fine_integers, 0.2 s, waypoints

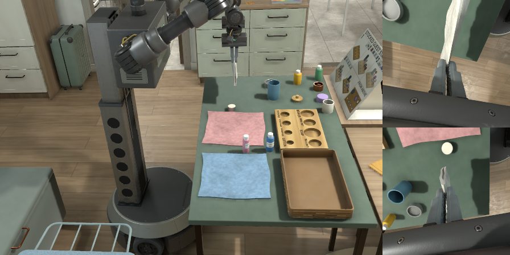R 454 57 238, 0 0 -100, -100 -8 0, 5. L 436 273 239, 0 0 -100, -100 -8 0, 5. Base. Camera 563 -1724 1081, -15 81 -56, 99 14 -6
45380,5671,23843,-23093,21274,-38,453,43632,27331,23934,-23047,21311,1,451,0,0,0

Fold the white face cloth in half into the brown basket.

45385,5661,23847,-23091,21300,-35,229,43637,27345,23938,-23048,21296,0,0,1,0,-21
